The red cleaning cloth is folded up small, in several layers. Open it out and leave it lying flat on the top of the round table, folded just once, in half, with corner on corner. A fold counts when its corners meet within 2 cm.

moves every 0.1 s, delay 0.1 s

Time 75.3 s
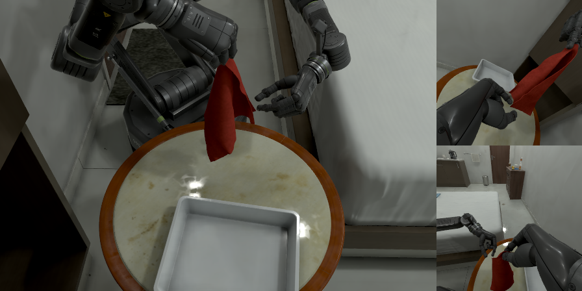C548 R502594395525584548589500454000t515540626i516553626m506545563r490543556l478542551e425609416 L524641412407537497494495600006t515469624i516438626m506457574r490460566l479461559e563623516

L487501499e497498497
L487500499e496500497
L487500500e494502497
Le496501498
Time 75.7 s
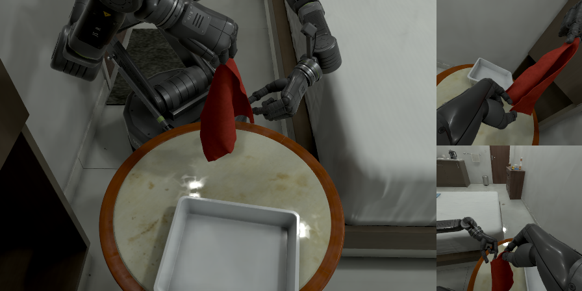C548 R502594395525584548589500454000t515540626i516553626m506545563r490543556l478542551e425609416 L517642411407537497494495600006t515469624i516438626m506457574r490460566l479461559e561623515

L498499501
hold
Lt500498500i500503500
Lt500496500i501505500
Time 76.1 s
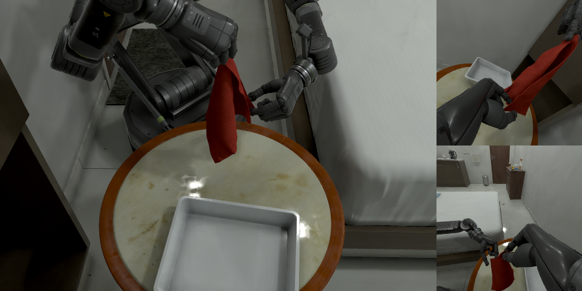C548 R502594395525584548589500454000t515540626i516553626m506545563r490543556l478542551e425609416 L516642410407537497494495600006t515469624i516438626m506457574r490460566l479461559e561624515

Lt500496500i501505500
Lt500496500i501506500
Lt500496500i500505500
Lt500496500i500506500
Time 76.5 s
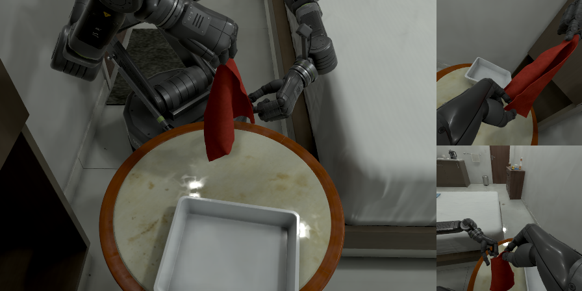C548 R502594395525584548589500454000t515540626i516553626m506545563r490543556l478542551e425609416 L516642410407537497494495600000t515465624i516443626m506457574r490460566l479461559e561624515

Lt499496500
Lt500496500i501506499
Lt500495500i501506498
Lt500493500
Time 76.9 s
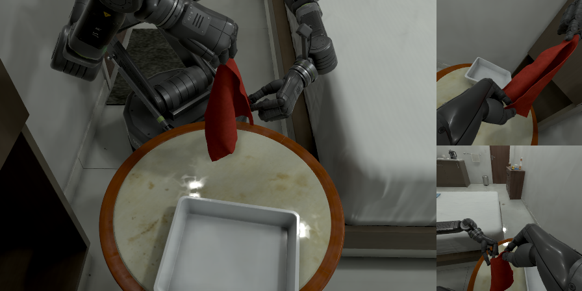C548 R502594395525584548589500454000t515540626i516553626m506545563r490543556l478542551e425609416 L516642410407537497494495600000t515462625i516447626m506457574r490460566l479461559e561624515

Lt500494498
Lt501485495i502511496m500500498r500500498l500500499
Lt501480493i503517493m500500497r500500497l501500497
Lt501478493i503517493m500500497
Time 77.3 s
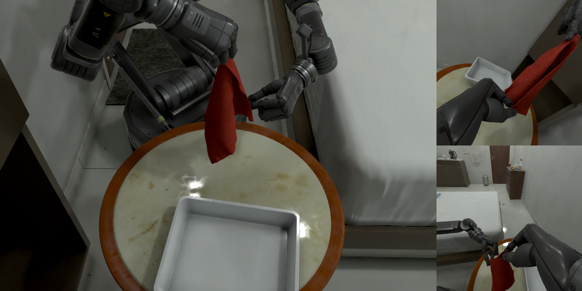C548 R502594395525584548589500454000t515540626i516553626m506545563r490543556l478542551e425609416 L516642410407537497494495600000t515464626i517450625m506457573r490460565l478461559e561624515

Lm500500497r500500497l501499497
Lm500500497r500500497l501500497
Lm500500497l500500498
Lm500500497r500500497l500500498
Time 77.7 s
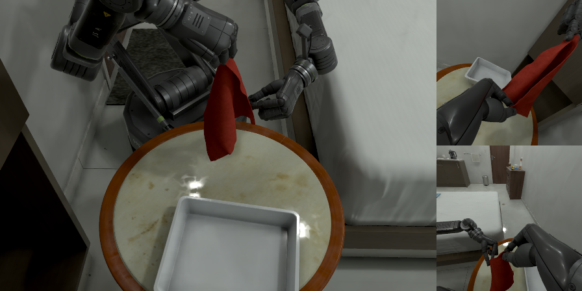C548 R502594395525584548589500454000t515540626i516553626m506545563r490543556l478542551e425609416 L516642410407537497494495600000t515462626i517449625m506457569r490460561l479461555e561624515

Lm500500497l500500498
Lm500500497r500499497l500499498
Lm500500497l500499498
hold
Lm500499498r500499499l500499499
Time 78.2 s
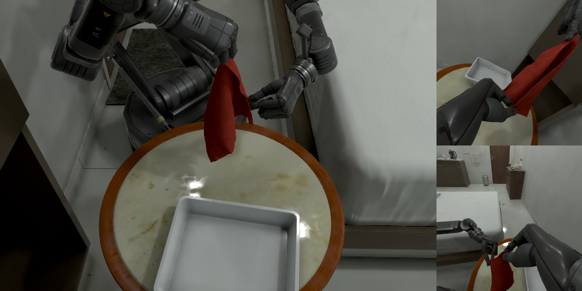C548 R502594395525584548589500454000t515540626i516553626m506545563r490543556l478542551e425609416 L516642410407537497494495600000t515462626i517449625m506456564r490459558l478460552e561624515

Ll500499499
Lm500499499r500499499
Lr499499499
hold
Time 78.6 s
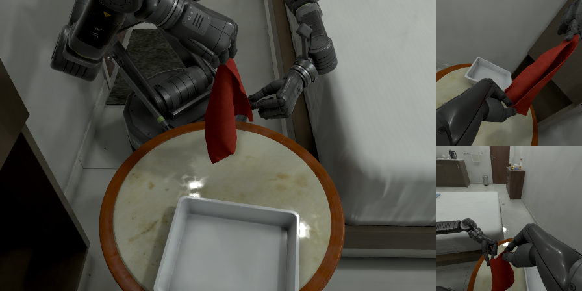C548 R502594395525584548589500454000t515540626i516553626m506545563r490543556l478542551e425609416 L516642410407537497494495600000t515462626i517449625m506455563r490458557l478459551e561624515

Lr500499499
hold
hold
hold
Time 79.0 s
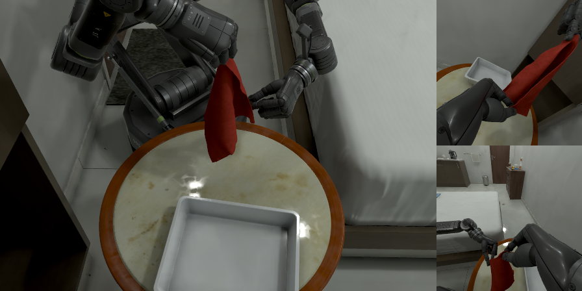C548 R502594395525584548589500454000t515540626i516553626m506545563r490543556l478542551e425609416 L516642410407537497494495600000t515462626i517449625m506455563r490457556l478458551e561624515

hold
hold
hold
hold
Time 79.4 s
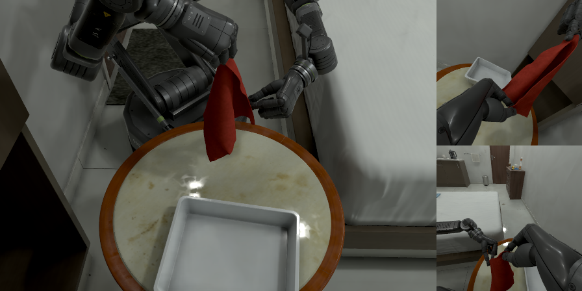C548 R502594395525584548589500454000t515540626i516553626m506545563r490543556l478542551e425609416 L516642410407537497494495600000t515462626i517449625m506455563r490457556l478459551e561624515

hold
R495504499500507500500 L505492500501497496500
R489510497500514500500 L510486499502493492500
R485514496501518499500 L513481498501491490500
R486514496501518499500 L513482498501491491500
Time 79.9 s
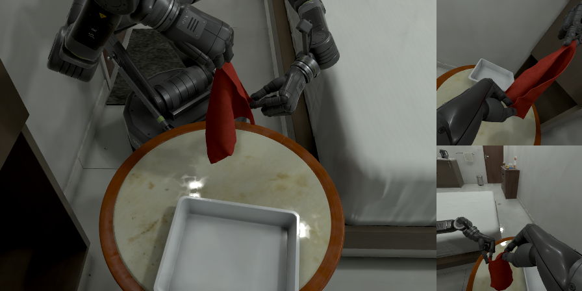C548 R500596394530584545584500445000t515540626i516553626m506545563r490543556l478542551e421611418 L519640410409542493489494599000t515462626i517449625m506455563r490457556l478459551e564622516

R487514496502518499500 L513482498501491491500
R487513497501518499500e484516518 L513482498501492490500
R487515497501518499500 L512483497501492490500
R488516497501518499500 L512485497502491490500
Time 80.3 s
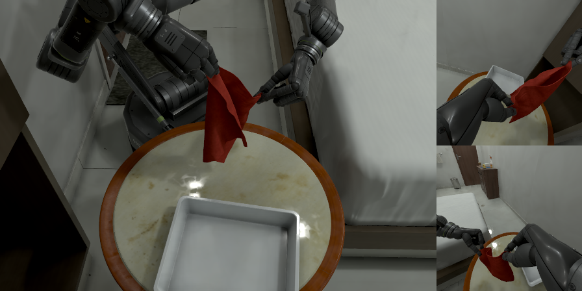C548 R495603391542583538567500426000t515540626i516553626m506545563r490543556l478542551e412617425 L524634408418554483476494597000t515462626i517449625m506455563r490457556l478459551e572616518

R490519498501517499500 L510489497502491491500
R492522498501517499500 L510491497502492491500
R493524498500516499500 L509495496502493491500
R494525499500516499500 L508495496502492491500
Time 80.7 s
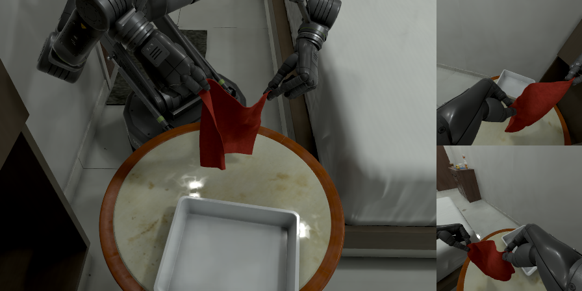C548 R491611389552581527546500411000t515540626i516553626m506545563r490543556l478542551e408624434 L529630406428565475464496593000t515462626i517449625m506455563r490457556l478459551e576610517

R494526499500517499500 L507496496503492491500
R494526499500517499500 L507495496503492491500
R494525499500516499500 L508496496503492491500
R495524500501515499500 L507497496502493492500
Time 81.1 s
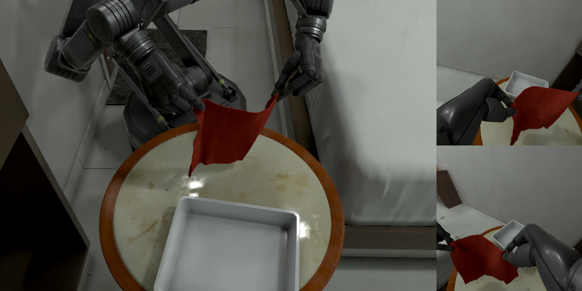C548 R488622388558580514524500403000t515540626i517553626m506545563r490543556l478542551e406632444 L533629404440575471453498588000t515462626i517449625m506455563r490457556l478459551e576606514

R497514501500510500500 L505497497501496495500
R499505501
L500499501500499499500
hold
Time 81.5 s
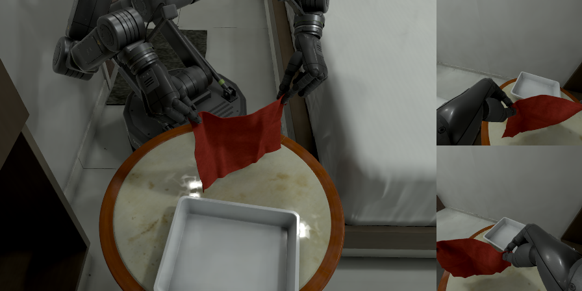C548 R487629387560580505509500400000t514540625i517553626m506545563r490543556l478542551e407637451 L535628402448579468448500585000t515462626i517449625m506455563r490457556l478459551e575604512

hold
hold
R500498501
hold
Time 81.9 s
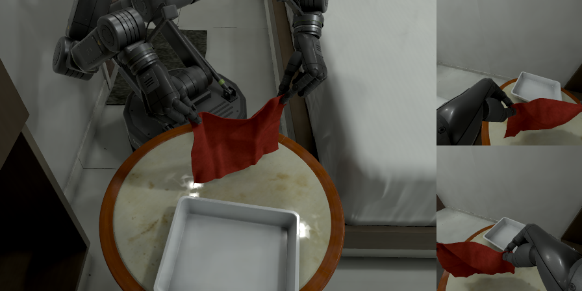C548 R487629387560580505509500400000t514540625i517553626m506545563r490543556l478542551e407637451 L535629402449580468447500585000t515462626i517449625m506455563r490457556l478459551e575604512

hold
hold
hold
hold
